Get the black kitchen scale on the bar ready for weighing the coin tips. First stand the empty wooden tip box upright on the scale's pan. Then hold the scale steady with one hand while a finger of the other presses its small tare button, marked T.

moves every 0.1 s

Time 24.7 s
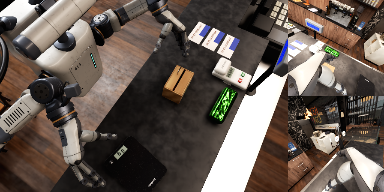C566 R478633272574565482481493402096t515488623i521606624m504606625r487607622l472604602e395636278 L525648365489563423404474492096t515512623i521394624m504394625r487393622l472396602e514659448

hold
Lt500501499i500498499
Lt500508497i500491496m500495498r500498499
Lt499515492i500484491m500490494r500492495l499495497
Lt501520487i500479485m500482487r500485490l499489492
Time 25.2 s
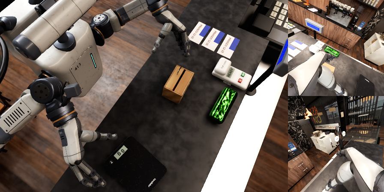C566 R478633272574565482481493402096t515488623i521606624m504606625r487607622l472604602e395636278 L525648365489563423404474492096t515517621i521391623m504391624r487392621l472395602e514659448

Lt501516487i500484488m500482486r500483488l498483485
Lt500509491i500490490l499487488
Lt499505495m500493495r500492494
Lt499501498i500498497r500494495l499496495
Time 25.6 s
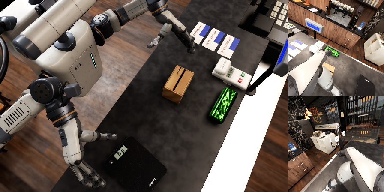C566 R478633272574565482481493402096t515488623i521606624m504606625r487607622l472604602e395636278 L525648365489563423404474492096t515536607i521371608m504371609r487373608l470378587e514659448

Lt500499501i500502501m500501501r500499499l500499498
L504504503500502498500t500495505i500506505m500505505r500505504l502504505
L510509509500505496500m500505505
L516516515501508494500t500495504i500505504m500506504r500505504
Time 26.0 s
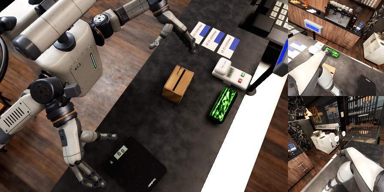C566 R478633271574565482481493402096t515488623i521606624m504606625r487607622l472604602e395636278 L526649366489564424403476494096t515533610i521374611m504373612r487374608l471380590e513661451

L522523520501512491500t500497502i500504503m500505503r500503503
L524527521501514490500t500497502r500502502
L524528521501514489500
L523528520501513489500i500502501
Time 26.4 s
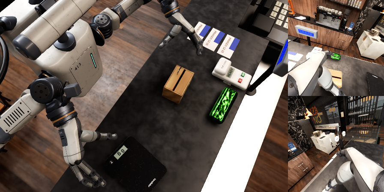C566 R478633272574565482481493402096t515488623i521606624m504606625r487607622l472604602e395636278 L535659374483566427401489512096t515528613i521379614m504379615r487378612l472382591e500667466

L523530519501513489500t500495503i500505502m500503501
L522532518501514489500t500501500i500501500m500501500
L520533515501514488500t500501499i500498499m500499500
L517536510501513488500t500502499
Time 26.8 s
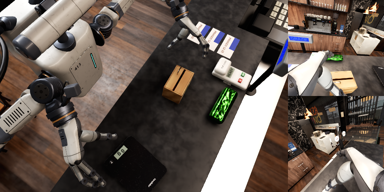C566 R478633272574565482481493402096t515488623i521606624m504606625r487607622l472604602e395636278 L544672383480570431405504532096t515527615i521382615m504380616r487378612l472382591e490665473

L513539504502513489500
L506535498502511491500
L500526493501507494500
L497515493
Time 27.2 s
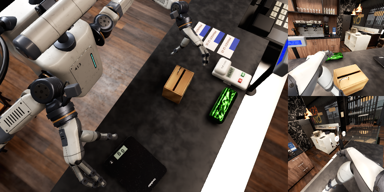C566 R478633272574565482481493402096t515488623i521606624m504606625r487607622l472604602e395636278 L548689384479574436414516548096t515528614i521379614m504379616r487378612l472382591e491666473

hold
L499501500
hold
Lt500499500m500501501r500502501
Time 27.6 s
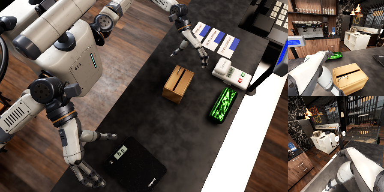C566 R478633272574565482481493402096t515488623i521606624m504606625r487607622l472604602e395636278 L548690383479574437414517548096t515528614i521379614m504379616r487378612l472382591e491666473

L498507495t500497501m500501500l500502502
L496519488t500492504i500503502m500503501r500502501
L493529481t500497501i500501500m500501500
L490534477t500494503i500503501m500502501
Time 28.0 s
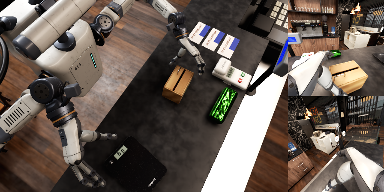C566 R478633272574565482481493402096t515488623i521606624m504606625r487607622l472604602e395636278 L546699377479574437414517548096t515522617i521381615m504381617r487380613l472384593e492667472

L489531479t500491504i500504502m500503501
L492520485500500499500t500501500i500499500m500499500
L496510492t500499500i500500501m500500501
L499504497t500509496i500498500m500498500
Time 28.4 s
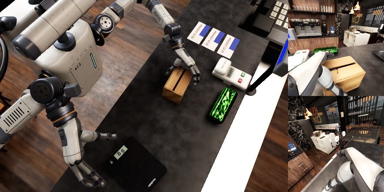C566 R478633272574565482481493402096t515488623i521606624m504606625r487607622l472604602e395636278 L543706371479574436414518549096t515519618i521382616m504381618r487380613l472384593e495670470

Lt500508496
Lt500508497
Lt500504498i500502501m500501501l500501501
Lt500500499i500506504m500505504r500504503l500504504
Lt500500499l500505504
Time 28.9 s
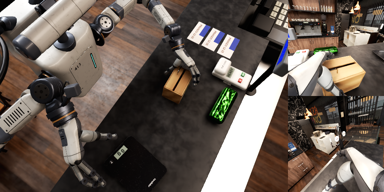C566 R478633272574565482481493402096t515488623i521606624m504606625r487607622l472604602e395636278 L543707371479574437414517549096t516528614i521384618m504382619r487381614l472385595e496670470

Li500506503m500506503r500504503l500505504
Li500506503m500507503r500505503l500505503
Li500505503m500506503r500505503l500505503
Lm500505503r500505503l500505503
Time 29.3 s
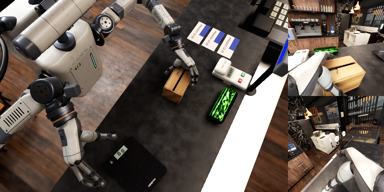C566 R478633272574565482481493402096t515488623i521606624m504606625r487607622l472604602e395636278 L543707371479574437414517549096t515528614i521390622m504389623r488387618l472392599e496670470

Li500505502m500504502r500504503l500504503
L500500500i500505502m500505501r500505502
Lm500505501r500506501l500500501
Lm500505500r500505501l501498498
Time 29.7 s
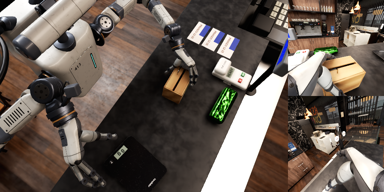C566 R478633272574565482481493402096t515488623i521606624m504606625r487607622l472604602e395636278 L543707371479574437414517549096t515528614i521396625m504395625r488393621l471395602e495670470

Li500507501m500505500r500506500
Li500502501m500504500r500506500
Lm500505500r500505500
Lm500505500r500506500
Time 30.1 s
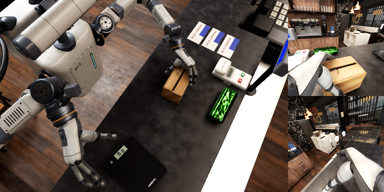C566 R478633272574565482481493402096t515488623i521606624m504606625r487607622l472604602e395636278 L543706371479574437414518549096t515529613i521397625m504402625r488401621l472395601e495670470

Li500499500m500505500r500506500
Lt499501500m500505500r500505500
Lm500505500r500506500
Lt500495503i500504501m500501500r500499500l500502501
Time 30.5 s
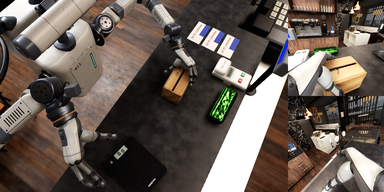C566 R478633272574565482481493402096t515488623i521606624m504606625r487607622l472604602e395636278 L543707371479574437414518549096t515532612i521396625m504407625r488408621l473395602e495670470

Lt501483508i500511503m500503500
Lt501473512i499517504m500507500l499502501
Lt499474511i499516503m500509499r500502500l500503502
Li499517503m500510499r500504500
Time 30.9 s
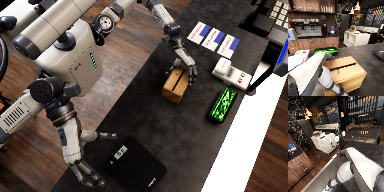C566 R478633272574565482481493402096t515488623i521606624m504606625r487607622l472604602e395636278 L543706371479574436414518548096t518522617i521400626m504407626r488406621l471397603e495669470

Li499517503m500511499r500502500l502503502
Lm500511499r500498500
Rt500501500i500499500m500499500r500499500l500499500 L499502500t499486503i498519503m500513499r500503501
R497505499500498500500t500512501i500488501m500488500r500488500l500491505 L498496497r500505500l501500500
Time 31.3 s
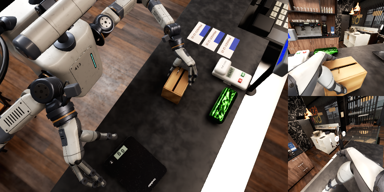C566 R478633272574565482481493402096t515488623i521605624m504606625r487606622l472604603e395636278 L543706371480574436414519548090t516509623i522401626m504408626r488408622l472400605e495669470

R494512498499495501500t500512501i500486501l500492504 L496486492t498491501m501512499l501497498
R489520497499491501500t500514501i500487500m500488500r500489500 L491478479501501501500t497491501i498520502m501513498r500498500l501501501
R484528495499487502500t500513500i500488500m500488500r500488500l501489503 L485475466501502500500t497491501m501512499r500495500l500504502
R482532495499485502500t500513500i500488500m500488500r500488500l500487502 L481477457500503500500t498492501i499517502r500497500l500504502e526510477
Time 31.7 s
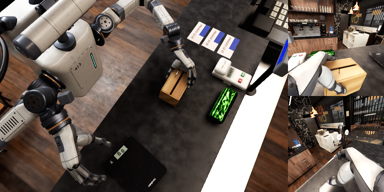C566 R474641271575566490494492401068t515505625i521587625m504590625r488590622l473591609e388647275 L539699363478575437415517550088t515510623i521404627m503409626r488408622l473400605e500672466

R483533495498485502500t500512500i500488500m500488500r500489500l500488501 L481481454499503500500i499516502r500504500l500502501e529508469
R484534496498485502500t500511500i500488500m500488500r500488500 L480485453499503500500
R485534496499485503500t500509500i500488500m500488500r500488500l500492499 L479489454500503500500
R485533496499485503500t500509500i500488500m500488500r500488500l500491499 L479491452500503501500t498493501i499517502r500498500l501502501
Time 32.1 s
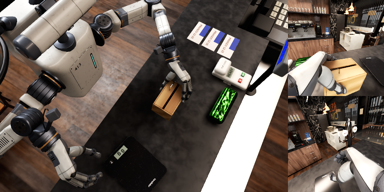C566 R467656270574568505517489402038t515520625i521571625m504574625r488574622l473577610e375668277 L530693343475575439418517555088t515510623i521404627m503409626r487410622l472401605e512676452

R485534496498485503500t500509500i500488500m500488500r500487500l500490500 L479493452499503501500
R485534496498485502500t500510500i500494500m500488500r500488500l500488500e482543520 L479494452499503500500
R486535497499485502500t500511500i500494500m500494500r500494500l500493500e485539522 L478496452500504500500r500504500l500503501
R488535498499485502500t500504500m500496500r500496500l500495500e488534522 L478497452500504500500
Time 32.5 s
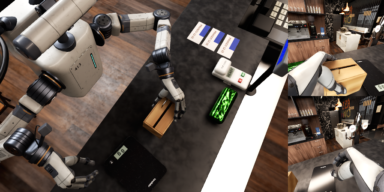C566 R461671269569570519538488408014t515531625i521560626m504560626r487560622l473563609e367686285 L521691322471575440421517559088t515510623i521405627m503409626r487409622l472401605e521679431

R489535498498485503500t500504500l500497500e490529521 L478498452499503500500
R490535498498485503500t500505498i500497499m500497499l500498500e492525520 L478499452499503500500t499492501i499518502m502512499r500497500l500494497
R491536499498485503500t500502500i500500499m500499500e494520518 L478500453500503500500l501505502
R493536499498485502500i500501500e495515515 L479502454500503500500t500493501m502513499r500501500l500494497
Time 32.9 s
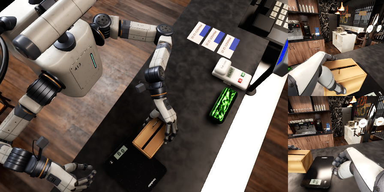C566 R457686268561573532558487420005t515537624i521557625m504558625r487559622l473561609e363697293 L512690301468575442424517563088t514510623i522404627m504409626r487408622l472401605e523679409

R496536500498485502500e497512512 L479504454500503500500m501513499r500504500
R499536502498485502500e500508507 L479506454499504500500
R503536503498485502500e501505503 L479510454499504500500i498519502r500499500l500499500
R506531504499489502500e502503500 L483514462
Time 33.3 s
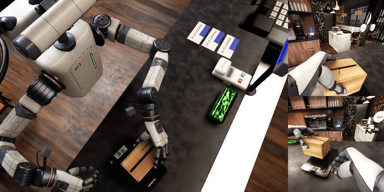C566 R456702269551575543575486435008t515535625i521558625m504558626r487558622l473561609e363700297 L503693281465575443428517567088t515510623i522405627m504409627r487410622l472396602e518679389

R509522505499495501500e502502500 L489515475
R507513505 L496512489t501493501m501512499r500503500
L500505498
hold
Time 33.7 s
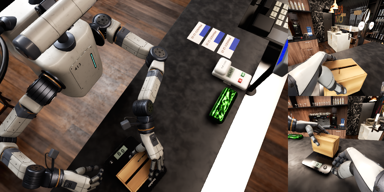C566 R459708271548576544578486439008t515535625i521558625m504558626r487558622l473561609e363701297 L500698274465574443428517567088t515510623i521405627m504410627r487410622l472396603e515681383

L500499500m501513499r500498500l500499500
hold
L501501500499500500500
L503502501497500500500m501511499r500503500l500502501
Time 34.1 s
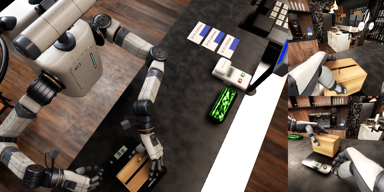C566 R459708271548576544578486438008t515535625i521558625m504558626r487558622l473561609e363701297 L500698274465574442428518567088t516510623i521405627m504410627r487408622l472397603e515682383

L504504501496500500500
L504504501496500499500t499493501r500502500l500502501
L502504501496500499500t499492501i498521501m501513498r500497500l500502501
L502505501496499500500
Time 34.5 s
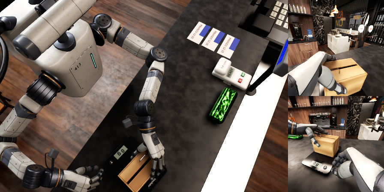C566 R459708271548576544578486438008t515535625i521558625m504558626r487558622l473561609e363701297 L501700274465571439428522566088t516511623i521405627m504410627r487410622l472400605e515685385

L501505500497499500500i498519501r501500500
L501505500r500504500l500501501
L500504500
L500500500t498492501m502512499r499500500
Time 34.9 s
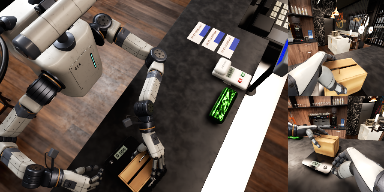C566 R458708271549576544578486438008t515535625i521558625m504558626r487558622l473561609e363701297 L502701274466569436428525565088t516511623i521406627m504410627r487410622l472401605e515688386

Lr500496500l501499500
hold
Lt498492501m501512498r501502500
Ll500502501
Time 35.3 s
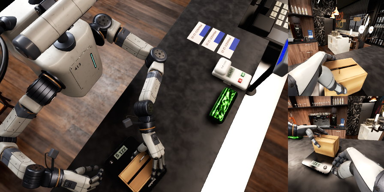C566 R458708271549576544578486438008t515535625i521558625m504558626r487558622l473561609e363701297 L502701274466570437428524565088t516511623i521406627m504410627r488409622l472401605e515687386

hold
Li499517501m501511498r500499500
Lt501496501i499508501m501505499r500499500l501500500
Lt500501500i500499500m500500501l500499500
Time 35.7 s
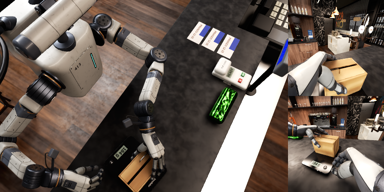C566 R458708271549576544578486438008t515535625i521558625m504558626r487558622l473561609e363701297 L502701274466570437428524565089t517511623i521405627m504409627r488409622l472401605e515687386

Lt500503500i500498500m500498500r500498500l500498499
Lt499504499i500497499m500496500r500496500l500497498
Lt499505498i500489496m500484498r500485499l500491494
Lt499508495i500481490m500480495r500483497l500489493
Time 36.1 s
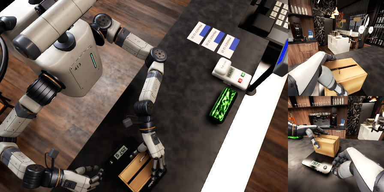C566 R458708271548576544578486438008t515535625i521558625m504558626r487558622l473561609e363701297 L502701274466569436428524565096t516518621i521398625m504397626r488398621l472397603e515687386

Lt499507495i500479489m500484495r500484496l500488491
Li500492495l500495497
Lt498499499i500502501m500498498l500498498
Lt499497501m500500499l499499499
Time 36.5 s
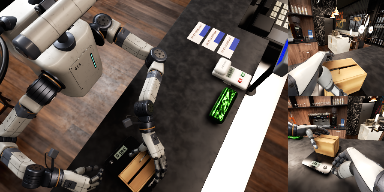C566 R458708271549576544578486438008t515535625i521558625m504558626r487558622l473561609e363701297 L502701274466569437428524565096t515523617i521386619m504386621r488387618l472389598e515687386

Lt499496501l499500500
Lt498497500
Lt500498500
hold
